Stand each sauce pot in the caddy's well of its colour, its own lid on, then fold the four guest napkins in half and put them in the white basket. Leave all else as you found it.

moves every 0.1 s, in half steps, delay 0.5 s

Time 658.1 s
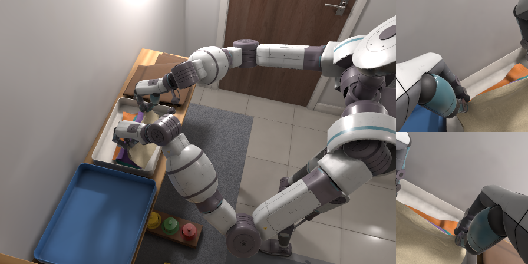C554 R457765472478598498405479522000t520544653i530559654m508558653e564760550 L447765429481597512595521478000t519453654i530438655m506436654e550782351

R519492496498500496500 L519490494500500496500
R519492496 L521492496
R519492496 L519492496498500498500
R517494496500500498500 L515494496498500498500
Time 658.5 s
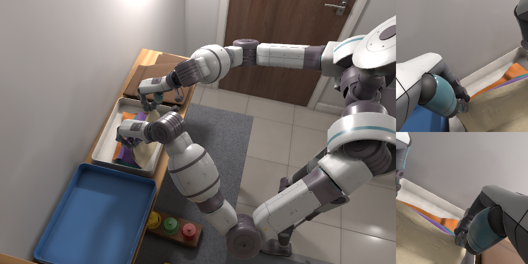C554 R461763472480598498404481522000t520544653i530559654m508558653e563759551 L451763428483598511596519478000t519453654i530438655m506436654e550781349

R510498497 L510496497
R506498499500500498500 L506498499500500498500
hold
hold
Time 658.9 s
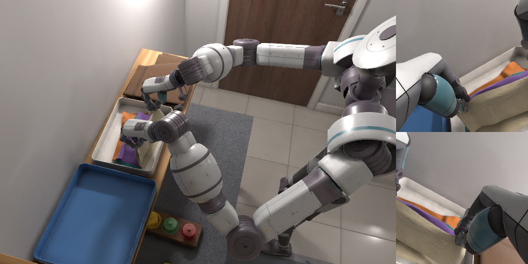C554 R465761470482598497404483522000t520544653i530559654m508558653e564759551 L455761427485598511596517478000t519453654i530438655m506436654e550780348

R500500500
hold
hold
hold
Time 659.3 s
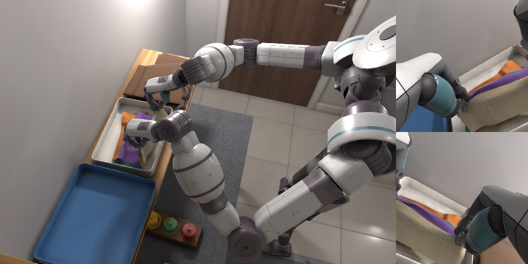C554 R468760470483599497404484522000t520544653i530559654m508558653e564759551 L458760426486598510596516478000t519453654i530438655m506436654e550780347

R500502500 L502502500
R500506498 L502506500
R502510498e504500504 L502510498
R502514500 L500514498
R500516502 L498516500
R496520502 L496520502
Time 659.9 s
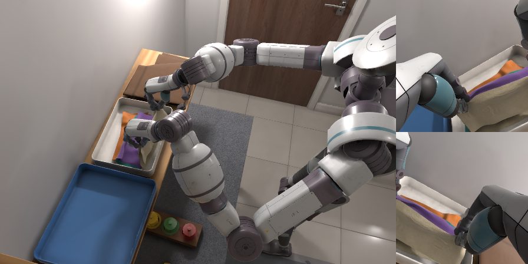C554 R468760470483599497404484522000t520544653i530559654m508558653e564759551 L458760426486599510596516478000t519453654i530438655m506436654e550780347

R490516503 L490518503
R486514502 L485514504
R483514504 L485512504
R483514504 L485512504
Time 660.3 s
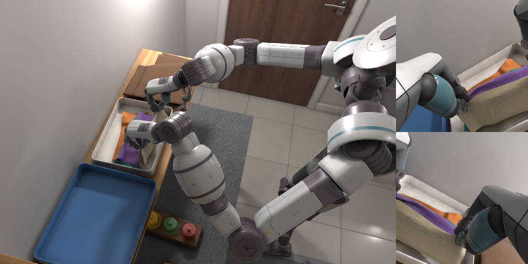C554 R468762470483599497404484522000t520544653i530559654m508558653e564759552 L458762426486599510596516478000t519453654i530438655m506436654e551781347

R483510504 L483512504
R486512502 L483512504
R485512504 L483512504
R483514504 L485512504
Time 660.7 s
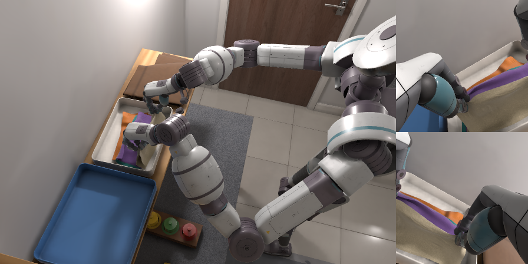C554 R466766470483599497404484522000t520544653i530559654m508558653e565761552 L456766427487599510596516478000t519453654i530438655m506436654e552782347

R483512504 L485512504
R484512502 L483512504
R486512502 L484514502
R486514502 L486514502
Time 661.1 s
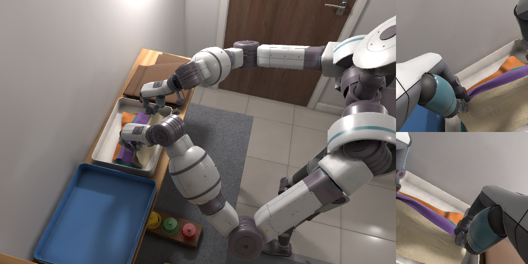C554 R463768471484599497404485522000t520544653i530559654m508558653e565762551 L452768427487599510596515478000t519453654i530438655m506436654e551783349

R487512505 L488512503
R489510505 L488510503
R492506503 L492506503
R494506499 L496504502
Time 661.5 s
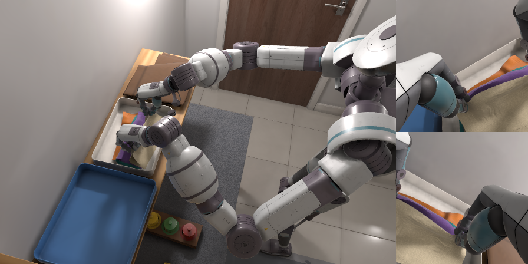C554 R459771472484599497404485522000t520544653i530559654m508558653e564762550 L449771428487599510596515478000t519453654i530438655m506436654e551783351

R498502500
hold
hold
hold
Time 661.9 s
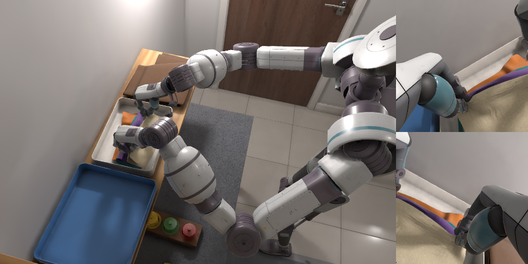C554 R457773473484599497404485522000t520544653i530559654m508558653e564763549 L446773429487599510596516478000t519453654i530438655m506436654e551784352

R498502500 L498502502
R496502502 L496504502
R494506501e498496504 L494506501
R490508503 L492508503
R488512503 L490512503
R488512503 L488512503
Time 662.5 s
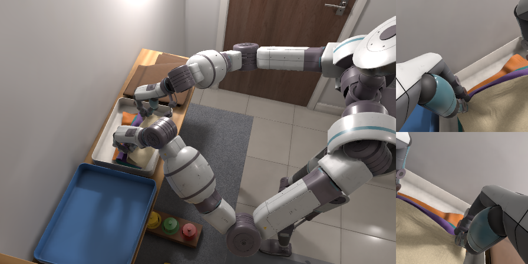C554 R456774473483599497404484522000t520544653i530559654m508558653e564763549 L446774429486599510596516478000t519453654i530438655m506436654e551784352

R490512503 L488512503
R492512501 L492512503
R494508501 L494508501
R498506502 L496506500
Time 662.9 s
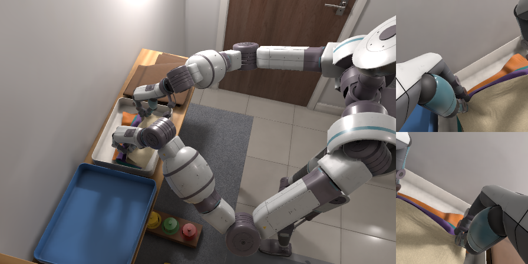C554 R455775473483599497404484522000t520544653i530559654m508558653e564763549 L445775429487599510596515478000t519453654i530438655m506436654e550784353

hold
hold
hold
R498500500i499482491m499493496 Lt506466486m501509495
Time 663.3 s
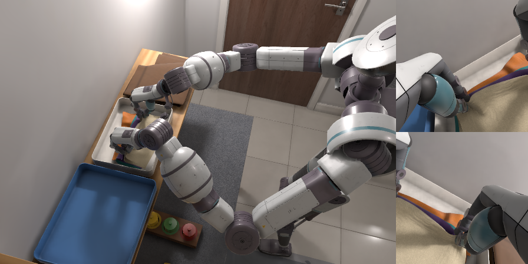C554 R452778473484599497404485522000t520544653i530559654m508558653e564764548 L442777430487599511596515478000t519453654i530438655m506436654e550785354

Rt503521492i499491495m499500498 Lt505476491i499512495m500503497
Rt502503498i500510501m499513501 L498500500t503497497i499494500m500491499
Rt501490501i501519501m500524503 Lt502512499i499483501m500487500
Rt501486501i501518501m500520501 Lt502515499i499481500m500484500
Rt500487502i501515500m500513501 Lt501516501i500482500m500488501
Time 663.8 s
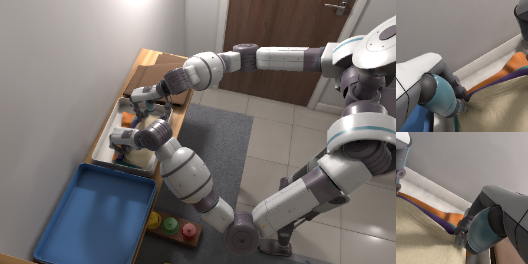C554 R452778474483599497404484522000t520544653i530559654m508558653e564764548 L442778430486599511596516478000t519453654i530438655m506436654e550785354

Ri500506500m500504500 Lt500507500i500493499m500494500
Rt500499500 Lt500501500
Lt500499500
Li500501500
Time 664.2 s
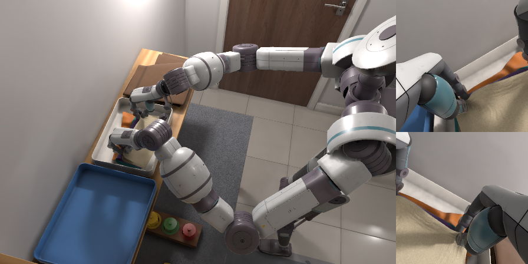C554 R452778474483599497404484522003t521546652i529569655m506570654e564764548 L442778430486599511596516478002t521453652i530432655m506428654e550785354

hold
hold
R498500500
L498500502
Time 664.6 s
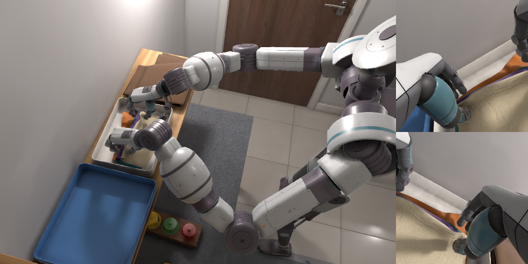C554 R452778474483599497404484522028t521534653i530583655m506582655e564764548 L442778430486599511596516478029t521466653i530417654m506417654e550785354

hold
R498500502
hold
L498500500
hold
R498500500
hold
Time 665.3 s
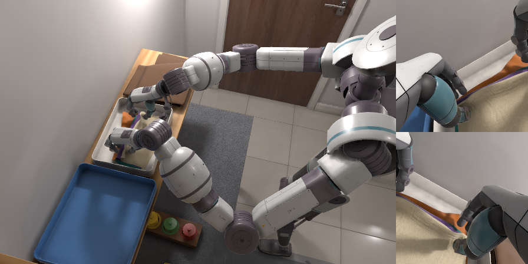C554 R452778474483599497404484522028t521534653i530583655m506582655e564764548 L441778430486599511596516478028t521466653i530418654m506417654e550785354

hold
hold
R500496500 L500496500
R500492500 L500492500
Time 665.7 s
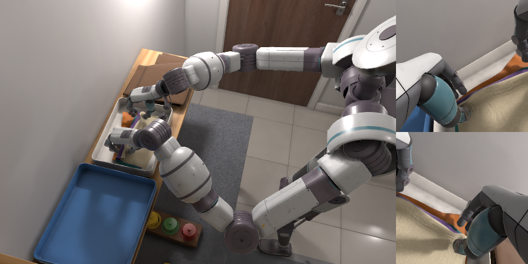C554 R451778474483599497404484522028t521534653i530583655m506582655e564764548 L441778430486599511596516478028t521466653i530418654m506417654e550785355

R502484500 L500484500
R504478498 L502478500
R506472499 L506472499
R510470499 L510470497
R516472498500500502500 L517472494500500502500
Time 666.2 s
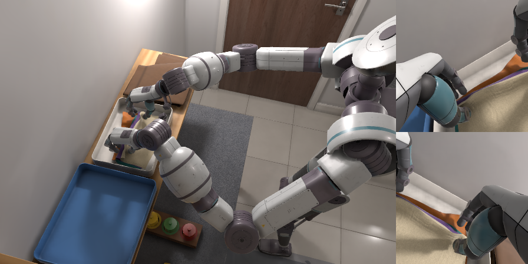C554 R451778474483599497404484522028t521534653i530583655m506582655e564764548 L441778430486599510596516478028t521466653i530418654m506417654e550785355

R522476498 L521474490
R526480499e504492515 L525480489500500502500
R528480497500500502500 L527480491502500502500
R531482495 L529484491
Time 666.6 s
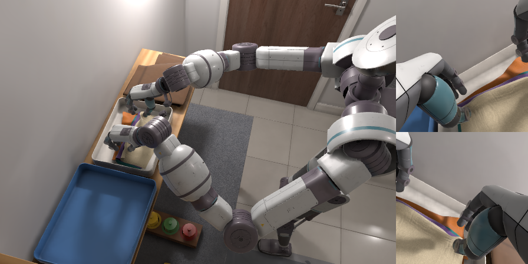C554 R452774474483599497404484522028t521534653i530583655m506582655e563762548 L442774430486599511596516478028t521466653i530418654m506417654e548783355

R531488493502500500500 L529488489
R531488493502500502500 L529490489500500500500
R531488495 L529490491500500502500
R529494495 L529492493
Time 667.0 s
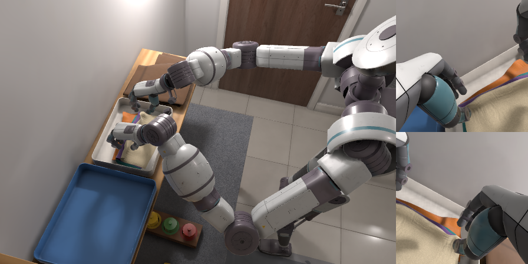C554 R456768473482598497404483522028t521534653i530583655m506582655e563761550 L446768428485598510596517478028t521466653i530418654m506417654e549782352

R525496495 L525494495
R519498496 L517498494
R510500497 L510500497
L504500498
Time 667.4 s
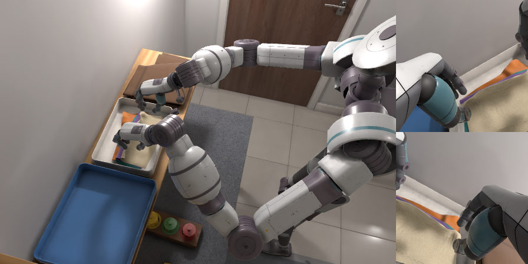C554 R463765472480598498404481522028t521534653i530583655m506582655e565761552 L452765426484598511596518478028t521466653i530418654m506417654e551783348

hold
hold
hold
hold
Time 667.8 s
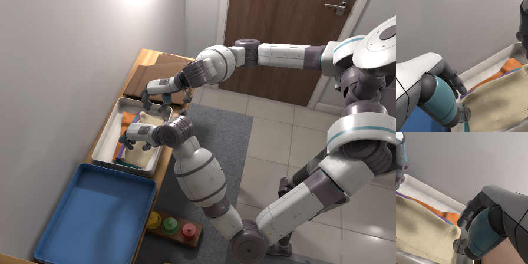C554 R468764471480598498404481522028t521534653i530583655m506582655e566762553 L457764425483598511596519478028t521466653i530418654m506417654e554783345

hold
R506498499t500497501i500503500m500503500 L506498499t500504500i500496500m500496500
R516494498500500502500t500493501i500506500m500507500 L514494498502500502500t500508500i500492500m500492500
R530488497t500490500i500509500m500510500e507496513 L529490495t500511500i500489500m500490500e512500479
R543486495502500502500t500489500i500511500m500511500 L543486493500500504500t500511500i500489500m500489500
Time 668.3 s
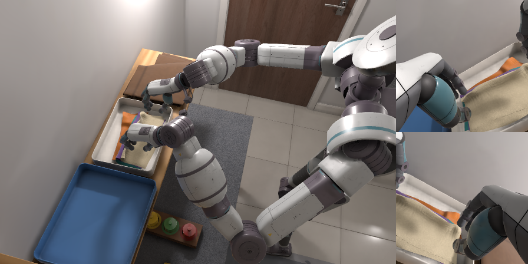C554 R469764471480598498404481522028t521534653i530583655m506582655e566762553 L458764425483598511596519478028t521466653i530418654m506417654e554783345

R555484496502500504500t500489500i500511500m500511500 L555484490500500504500t500511500i500489500m500489500
R563488497t500489500i500511500m500511500 L562488489502500502500t500511500i500489500m500489500
R566492499502500502500t500488500i500511500m500511500 L563492491t500512500i500489500m500489500
R566494499t500488500i500511500m500511500e512502519 L563496495500500500500t500512500i500489500m500489500
R564502503t500489500i500511500m500510500 L563502497t500510500i500491500m500490500
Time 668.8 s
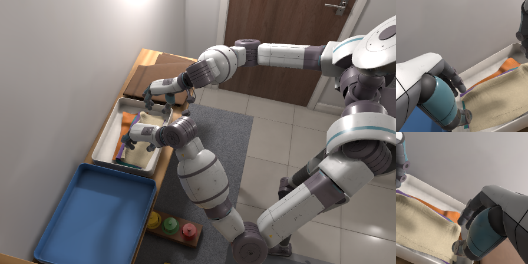C554 R472763471479598497405480522040t521528654i530588655m506589655e566762555 L461763424482598512595520478043t521473653i530410654m506410654e555784343

R564504507 L564506499i500494500
R563508509500500496500 L564508503
R563512511 L564512507498500498500
R563516513 L561516511
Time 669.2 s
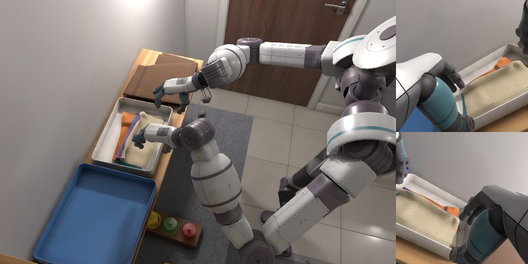C554 R485760470476597498405477522068t521514654i530602655m506603655e569763558 L474760422479597512595523478070t521487653i530396655m506396654e560785337

R561520517e525512525 L559518512
R558522522500500496500e529512529 L557522516498500496500
R556524524500500496500e533514530 L552526522
R549532529e539518532 L548532525
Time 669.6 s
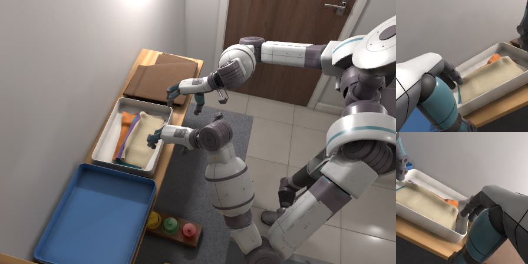C554 R498761471476597499405477522089t521504654i530613655m506613655e573766563 L487761422479597512595523478089t521497653i530387655m506387654e566787332

R545536533500500496500e543520535 L543536529498500496500
R541540533501500494500e546520535 L539540530
R535542534e548518535 L535542530498500496500
R533546534500500496500e552518538 L533544530
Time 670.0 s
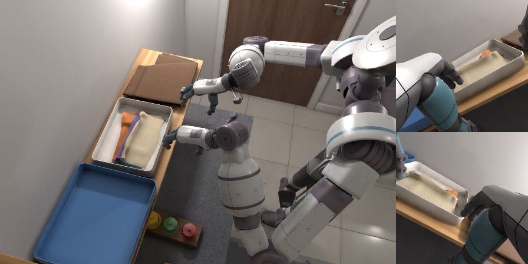C554 R512765475477597499405478522090t521503654i530613655m506613655e579769568 L500765425480597511595522478090t521497653i530387655m506386654e570790331

R531550533498500496500e554518538 L529550529498500496500
R526548535498502496500 L525548531
R524550535 L523550533498500496500
R520552536500500496500 L521552532
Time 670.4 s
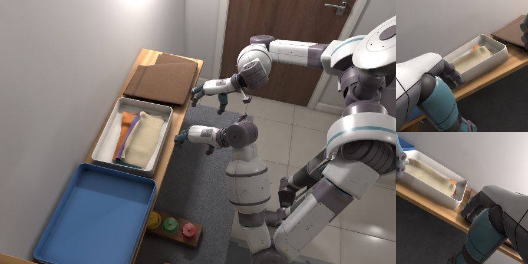C554 R522772481479598499404480522090t521503654i530613655m506613655e588774576 L510772431482598510595520478090t521497653i530387655m506386654e573795333

R516552536 L517552532498500498500
R513548532498500496500 L513548530498500498500
R511540527 L509540527
R506528521500500498500 L506528519500502498500
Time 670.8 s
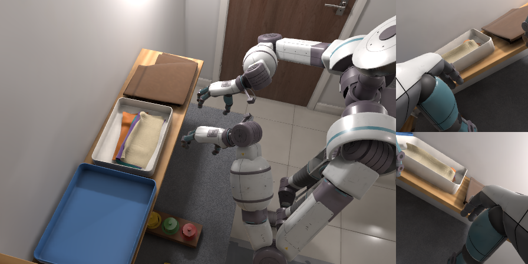C554 R529782488482598499404483522090t521503654i530613655m506613655e600777584 L516782437484598510596518478090t521497653i530387655m506386654e576801336

R503518512e519494512 L503518510500500498500
R502508504 L502510504
hold
R500502500
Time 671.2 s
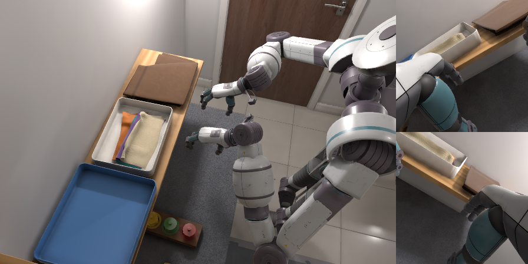C554 R532793496484599498404485522090t521503654i530613655m506613655e612780591 L520793444486599508596515478090t521497653i530387655m506386654e579806340

hold
hold
hold
hold
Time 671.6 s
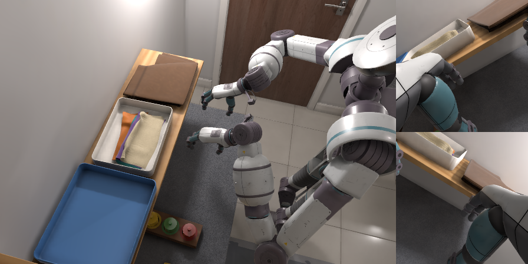C554 R533797499485599498404486522090t521503654i530613655m506613655e617779594 L521797447487599508596514478090t521497653i530387655m506386654e580808342

hold
hold
hold
hold
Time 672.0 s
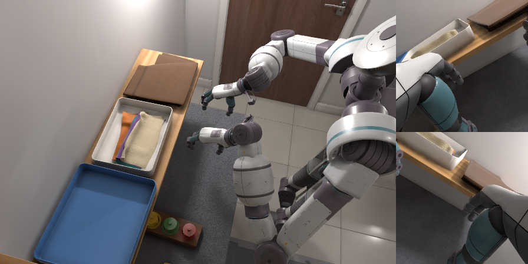C554 R533797499485599498404486522090t521503654i530613655m506613655e617780594 L521798447487599508596514478090t521497653i530387655m506386654e581808342

hold
hold
hold
hold
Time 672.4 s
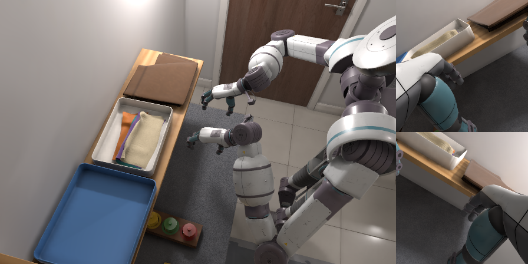C554 R533797499485599498404486522090t521503654i530613655m506613655e617780594 L521798447487599508596514478090t521497653i530387655m506386654e581808342

done
